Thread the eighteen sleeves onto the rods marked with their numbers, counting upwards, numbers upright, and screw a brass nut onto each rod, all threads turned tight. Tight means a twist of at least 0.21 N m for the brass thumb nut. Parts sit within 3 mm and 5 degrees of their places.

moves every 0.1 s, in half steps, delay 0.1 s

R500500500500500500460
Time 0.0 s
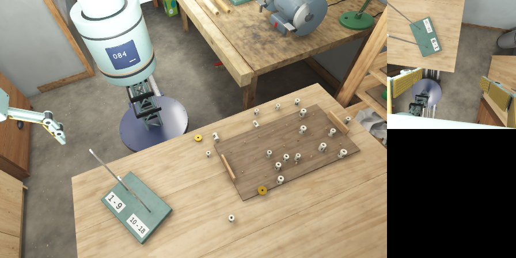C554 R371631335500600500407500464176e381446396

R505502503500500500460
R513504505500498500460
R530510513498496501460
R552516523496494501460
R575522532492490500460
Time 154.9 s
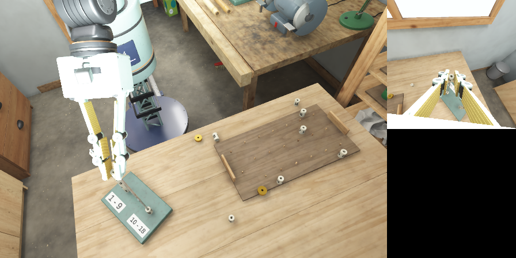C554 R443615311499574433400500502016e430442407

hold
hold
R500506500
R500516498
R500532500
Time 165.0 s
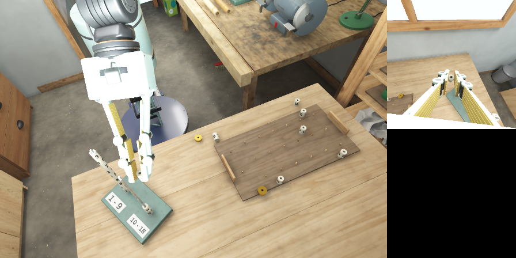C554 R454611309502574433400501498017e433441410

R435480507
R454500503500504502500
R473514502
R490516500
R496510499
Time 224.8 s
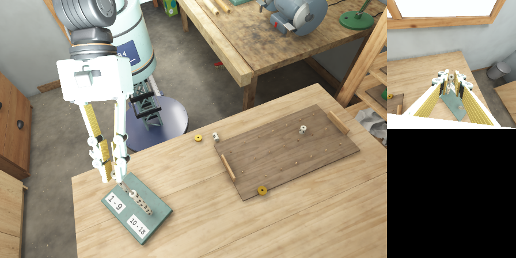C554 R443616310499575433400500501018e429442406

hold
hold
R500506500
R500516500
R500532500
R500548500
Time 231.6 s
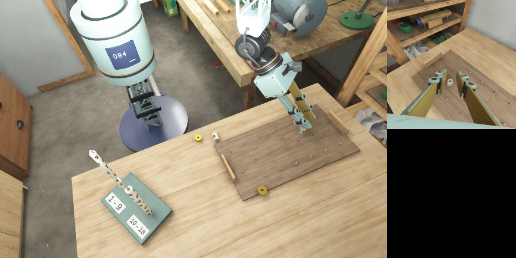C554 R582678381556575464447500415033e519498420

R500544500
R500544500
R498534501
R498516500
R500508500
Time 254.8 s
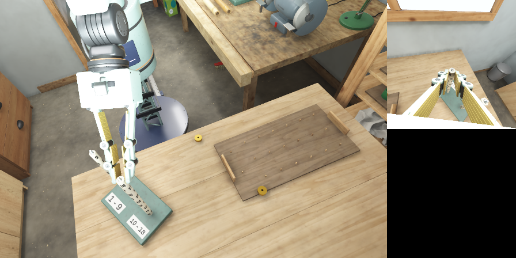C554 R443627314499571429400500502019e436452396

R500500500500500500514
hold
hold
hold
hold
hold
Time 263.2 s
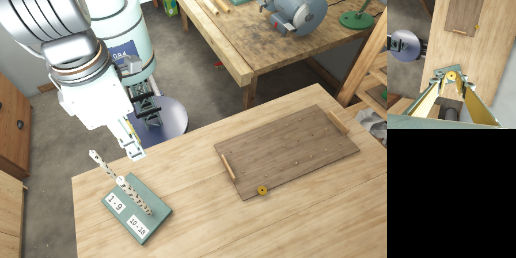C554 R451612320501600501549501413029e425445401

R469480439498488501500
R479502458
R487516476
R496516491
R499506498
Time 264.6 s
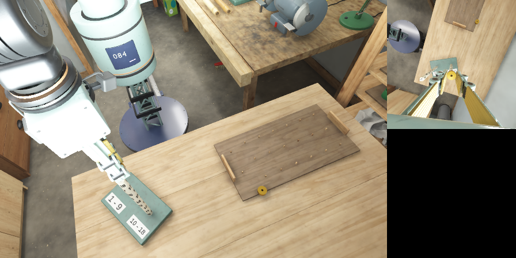C554 R446612310500600500553500415029e423449396

R495506497
R495508497
R495508497
R493508496
R493506496
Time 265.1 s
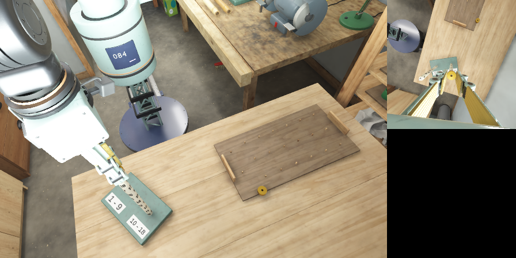C554 R444614309500600500553500415029e422450394

R495506497
R495508497
R497508497
R499508498
R498508500
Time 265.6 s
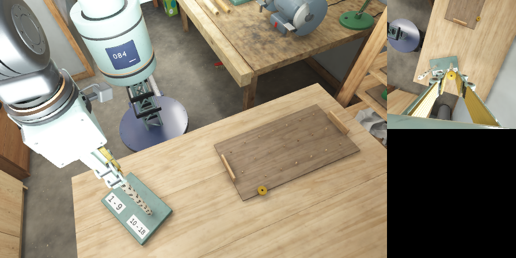C554 R443616309500600500553500415029e422451393

R498510500
R500510500
R502510500
R500510502
R500508500
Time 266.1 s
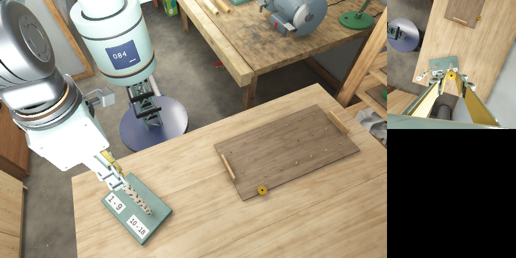C554 R443618309500600500553500415029e422452391

R500504500
hold
hold
R500504500500534500500
R500504500500568500500
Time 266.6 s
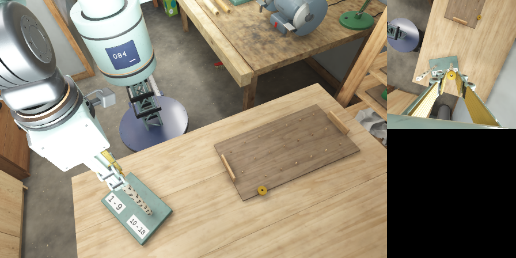C554 R443619309500600500550500414029e422452391

R500504500500580500500
R500504500500580500500
R500504500500582500500
R500504500500582500500
R500504500500582500500
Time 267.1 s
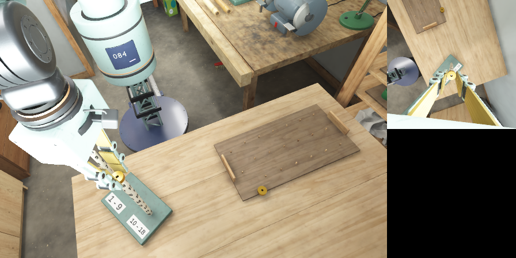C554 R443619309500600500470500404029e422452391

R500504500500582500500
R500504500500580500500
R500504500500580500500
R500504500500582500500
R500504500500582500500
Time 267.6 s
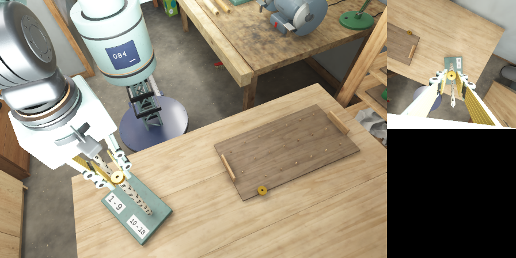C554 R443619309500600500412500452029e422452391

R500504500500582500500
R500504500500582500500
R500504500500582500500
R500504500500580500500
R500504500500580500500
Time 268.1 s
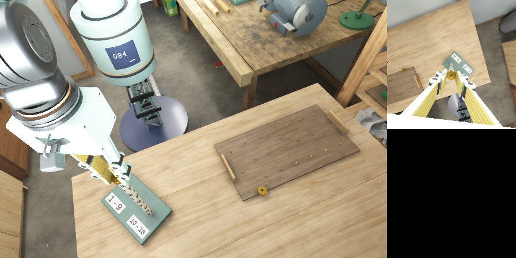C554 R443619309500600500403500526029e422452391

R500504500500582500500
R500504500500582500500
R500504500500582500500
R500504500500582498500
R500504500500582498500
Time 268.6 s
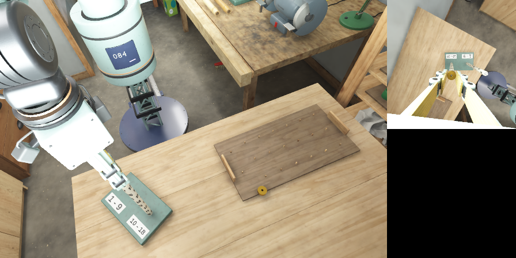C554 R443619309500600500442500582029e423452391

R500504500500580500500
R500504500500580500500
R500504500500582500500
R500504500500582498500
R500504500500582500500
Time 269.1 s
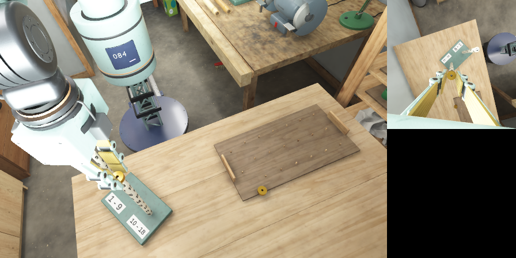C554 R443619309500600500515500599029e422452391

R500504500500582500500
R500504500500580500500
R500504500500580500500
R500504500500580500500
R500504500500554500500
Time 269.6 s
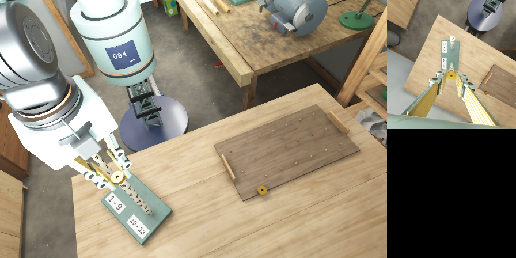C554 R443619309500600500579500561029e422452391

R500504500500522500500
hold
hold
R500500500
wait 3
R500500500500500500511
hold
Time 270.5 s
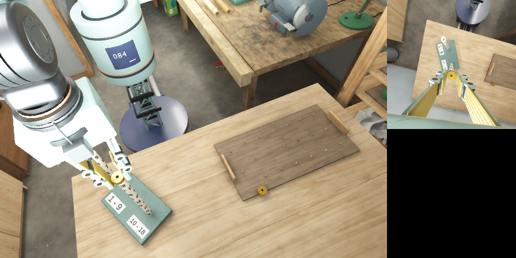C554 R443619309500600500588500547029e422452391

hold
hold
hold
R500502500500480500500
R500502500500450500500
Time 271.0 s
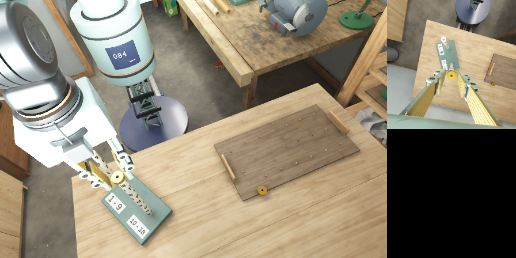C554 R443619309500600500587500549040e423452391

R500502500500430500500
R500502500500422500500
R500502500500418500500
R500500500500418500500
R500500500500418500500
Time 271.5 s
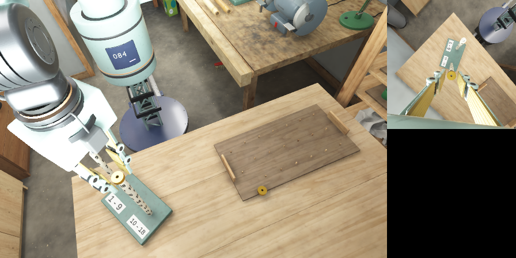C554 R443619309500600500543500590040e423452391

R498500500500418500500
R498500500500420500500
R500500500500420500500
R502500500500418500500
R500500500500418500500
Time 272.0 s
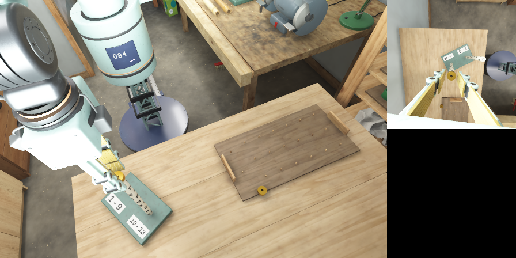C554 R443619309500600500460500592040e422452391

R500500500500418500500
R500500500500418500500
R500500500500420500500
R500500500500420500500
R500500500500418500500
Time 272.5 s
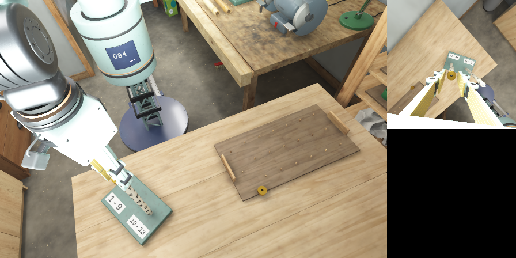C554 R443619309500600500407500537040e422452391

R500500500500418500500
R500500500500420500500
R500500500500418500500
R500500500500418500500
R500500500500420500500
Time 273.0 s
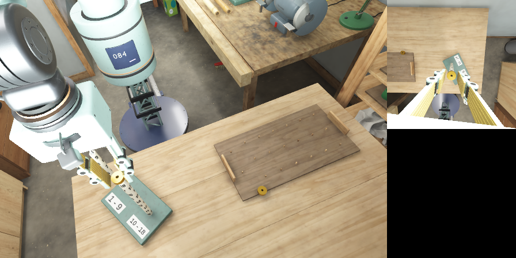C554 R443619309501600500405500468040e422452391

R500500500500420500500
R500500500500418502500
R500500500500418502500
R500500500500418500500
R500500500500418500500
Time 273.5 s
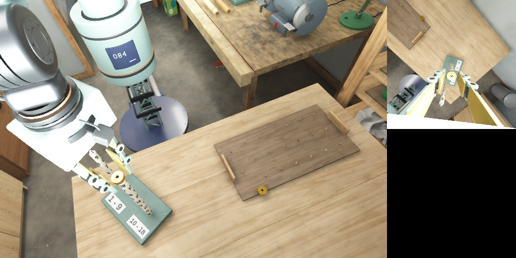C554 R443619309500600500455500411040e422452391

R500500500500420500500
R500500500500418500500
R498500500500418500500
R500500500500420500500
R500500500500420500500
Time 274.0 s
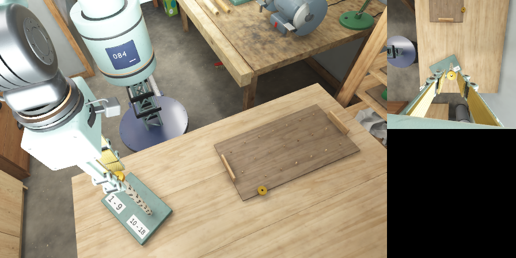C554 R443619309500600500531500405040e422453391

R500500500500418500500
R500500500500418500500
R500500500500418500500
R500500500500434500500
R500500500500468500500
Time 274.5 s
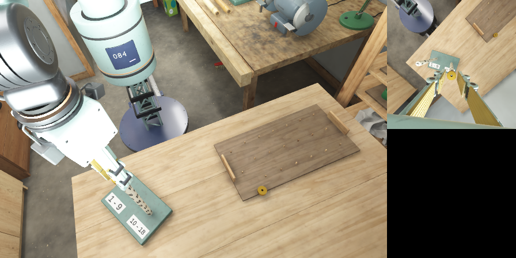C554 R443619309500600500592500460040e422452391

hold
hold
R500500500500500498460
hold
R500500500500500500500
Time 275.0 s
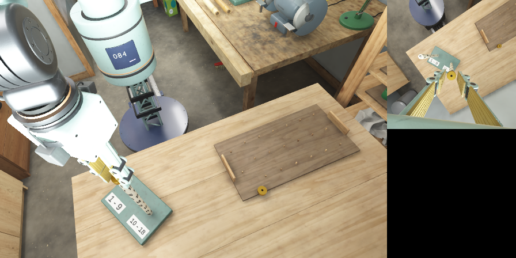C554 R443619309500600500595500468040e422452391

hold
hold
hold
R500500500500504500500
R500500500500532500500
R500500500500564500500
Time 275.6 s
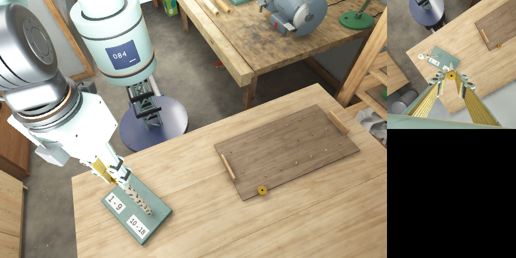C554 R443619309500600500593500464028e422452391

R500500500500580500500
R500500500500582500500
R500500500500580500500
R500500500500580500500
R500500500500582500500
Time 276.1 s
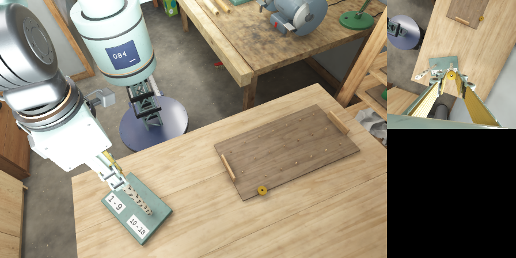C554 R443619309500600500551500414028e422452391

R500500500500582500500
R500500500500582500500
R500500500500582500500
R500500500500582500500
R500500500500582500500
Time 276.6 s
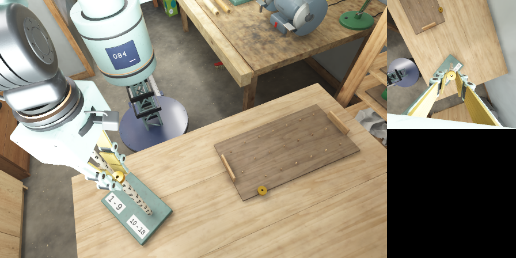C554 R443619309500600500475500403028e422452391

R500500500500582500500
R500500500500582500500
R500500500500582500500
R500500500500580500500
R500500500500580500500
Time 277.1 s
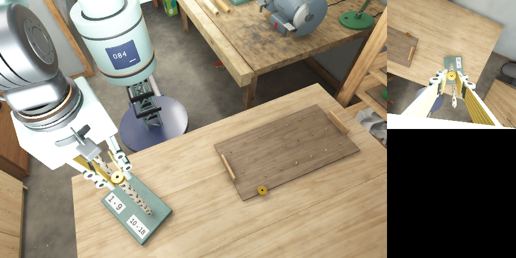C554 R443619309500600500410500456028e422452391

R500500500500582500500
R500500500500582500500
R500500500500582500500
R500500500500582500500
R500500500500582500500
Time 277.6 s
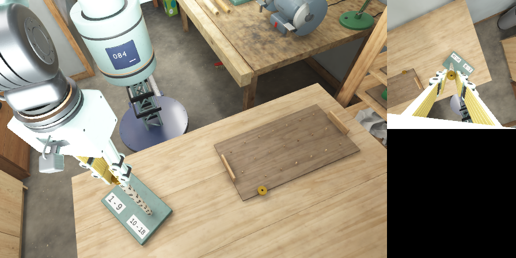C554 R443619309500600500405500532028e423453391

R498500500500582500500
R498500500500582500500
R498500500500582500500
R500500500500580500500
R500500500500580500500
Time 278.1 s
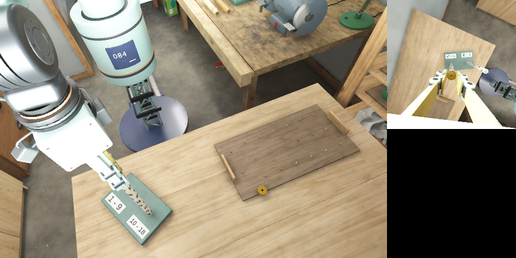C554 R443619309500600500448500586028e422453391

R498500500500582500500
R498500500500582500500
R498500500500582500500
R500500500500582500500
R500500500500582500500
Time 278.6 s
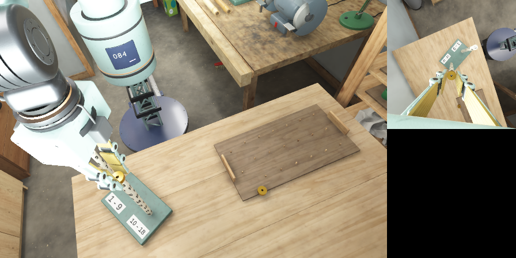C554 R443619309500600500523500597028e422453391

R498500500500582500500
R498500500500580500500
R498500500500576500500
R500500500500550500500
R500500500500520500500
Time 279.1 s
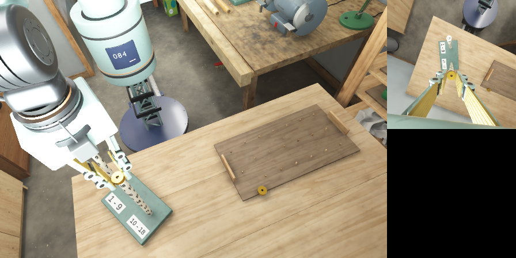C554 R443620309500600500584500554028e422453391

hold
hold
R500500500500498500511
hold
hold
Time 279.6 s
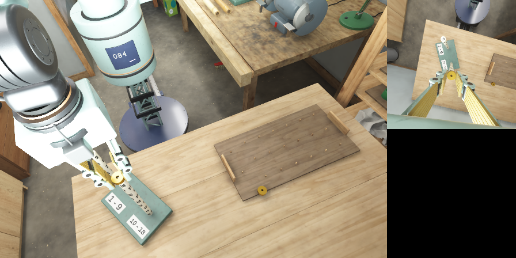C554 R443620309500600500588500547029e422453391

hold
R500500500500496500500
R500500500500470500500
R500500500500438500500
R500500500500422500500
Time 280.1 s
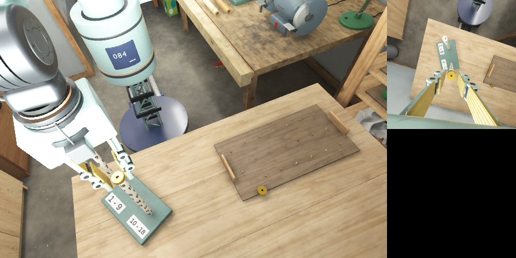C554 R443619309500600500580500560039e422453391

R500500500500418500500
R500500500500418500500
R500500500500418500500
R500500500500418500500
R500500500500418500500
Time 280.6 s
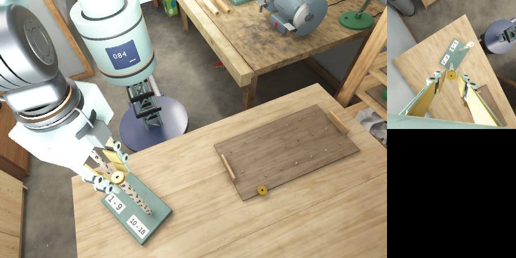C554 R443619309500600500522500598039e422453391

R500500500500420500500
R500500500500420500500
R500500500500418500500
R500500500500418500500
R498500500500420500500
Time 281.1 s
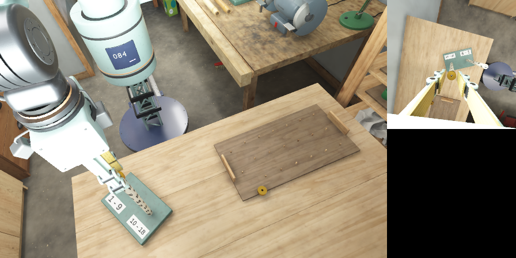C554 R443619309500600500440500580039e422453391

R498500500500420500500
R500500500500420500500
R502500500500420500500
R500500500500418500500
R500500500500418500500
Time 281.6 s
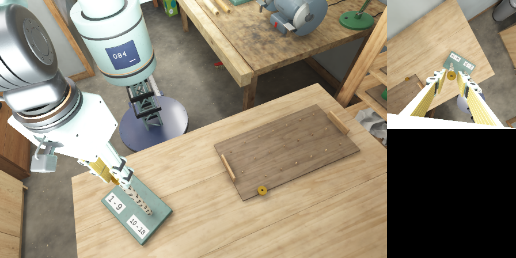C554 R443619309500600500403500524039e422453391

R500502500500420500500
R500500500500420500500
R500500500500418500500
R500500500500418500500
R500500500500420500500
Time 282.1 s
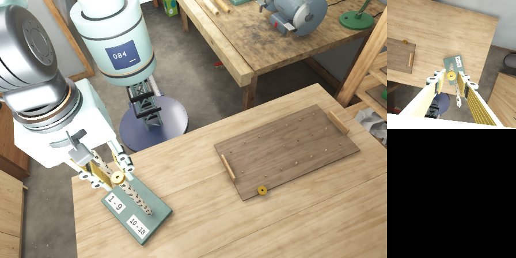C554 R443620309500600500419500442039e422453391

R500500500500420500500
R500500500500418500500
R500500500500418500500
R500500500500420500500
R500500500500420500500
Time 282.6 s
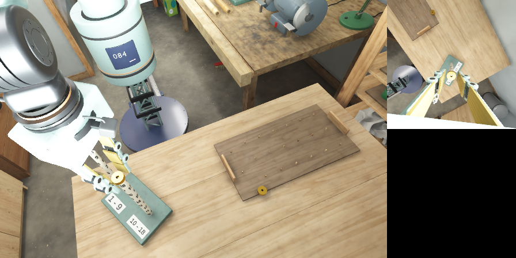C554 R443620309500600500475500403039e422453391

R500500500500420500500
R500500500500420500500
R500500502498418500500
R500500500498418500500
R500500500500420500500
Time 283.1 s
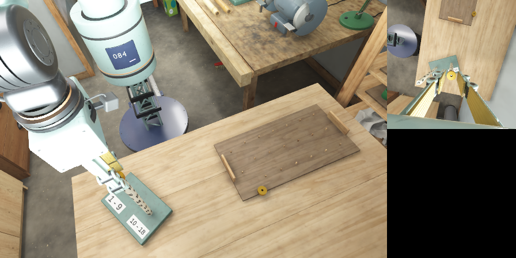C554 R443620309500600500557500418039e422452391

R500500500500420500500
R500500500500418500500
R500500500500418500500
R500500500500438500500
R500500500500472500500
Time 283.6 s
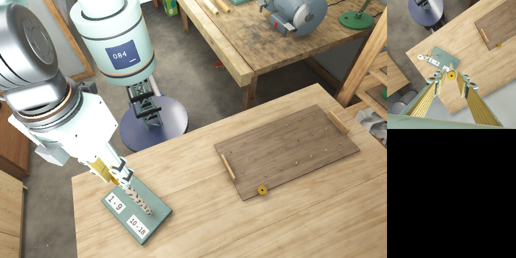C554 R443620309500600500598500480039e422453391

R500500500500494500500
hold
hold
R500498500500500500461
hold
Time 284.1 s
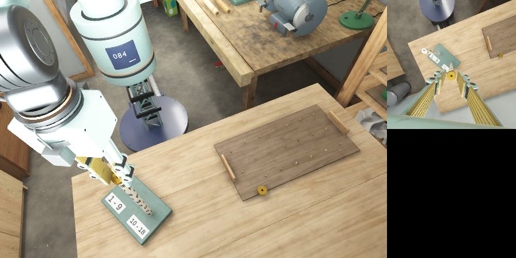C554 R443620309500600500599500486039e422453391

hold
hold
hold
hold
R500500500500520500500
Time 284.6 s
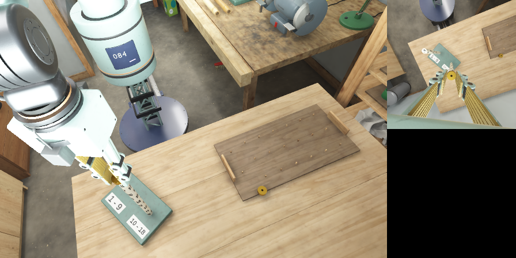C554 R443619309500600500599500486029e422453391

R500502500500552500500
R500502500500574500500
R500502500500582500500
R500500500500582500500
R500500500500580500500
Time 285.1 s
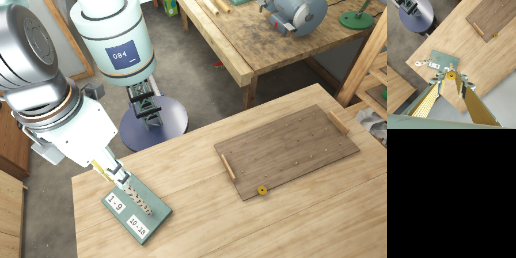C554 R443620309500600500581500441028e422453391

R500500500500580500500
R500502500500582500500
R500502500500582500500
R500502500500580500500
R500502500500580500500
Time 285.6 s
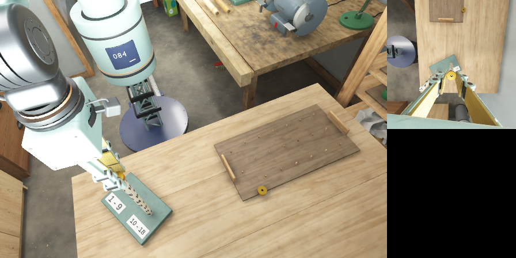C554 R443620309500600500509500400028e423453391

R500502500500582500500
R500500500500582500500
R500500500500580500500
R500500500500580500500
R500500500500582500500
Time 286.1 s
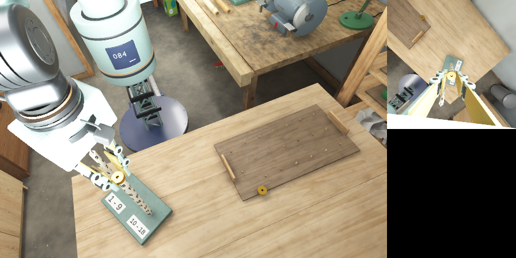C554 R443620309500600500443500418028e423453391

R500502500500582500500
R500502500500582500500
R500502500500582500500
R500502500500580500500
R500500500500580500500
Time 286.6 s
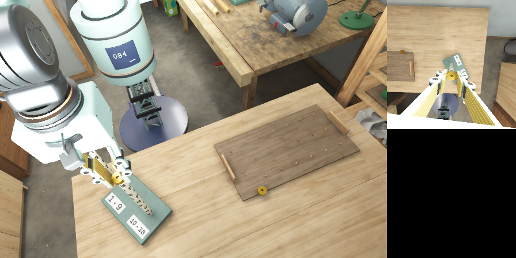C554 R443620309500600500402500482028e423453391

R500500500500582500500
R500500500500582500500
R500500500500580500500
R500500500500580500500
R500500500500582500500
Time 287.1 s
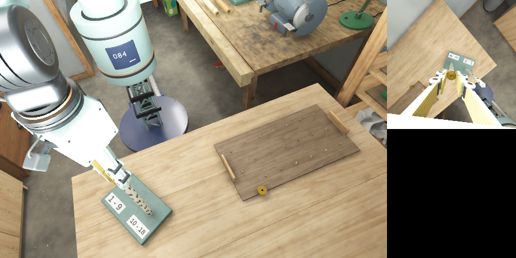C554 R443620309500600500422500562028e423453391

R500500500500582500500
R500500500500580500500
R500500500500580500500
R500500500500582500500
R500500500500582500500
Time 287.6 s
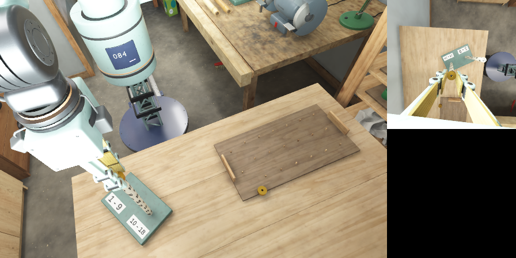C554 R443620309500600500480500598028e422453391

R500500500500580500500
R500500500500580500500
R500500500500582500500
R500500500500582500500
R500500500500582500500
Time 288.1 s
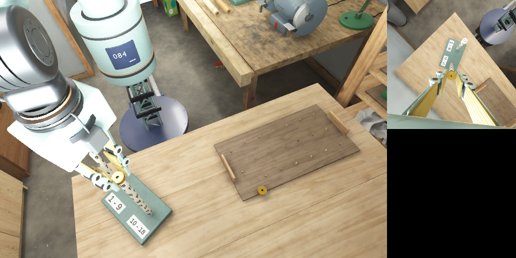C554 R443620309500600500555500584028e422453391

R500500500500574500500
R500500500500542500500
R500500500500512500500
hold
R500500500500500500500
